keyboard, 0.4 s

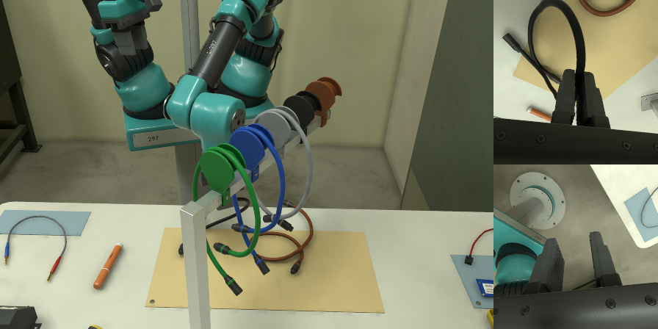R -243 386 1030, 14 99 -7, -47 0 -88, 32. L -42 622 793, 2 100 -2, 38 -3 -92, 7. Camera 758, 0 56 83, 100 -1 0

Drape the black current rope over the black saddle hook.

L> d41 r86 w24 k1 e13 l4 x7
